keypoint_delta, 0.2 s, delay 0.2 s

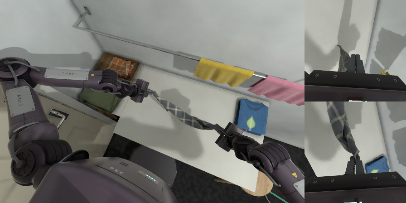R 270 712 83, -1 91 41, 55 -34 76, 3. L -73 704 295, 48 84 27, 40 -48 78, 2. Base. Camera 988, -8 94 32, 100 9 0

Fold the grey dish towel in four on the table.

R523501463510497505507500496 L542499492503502487505498495 B500509539
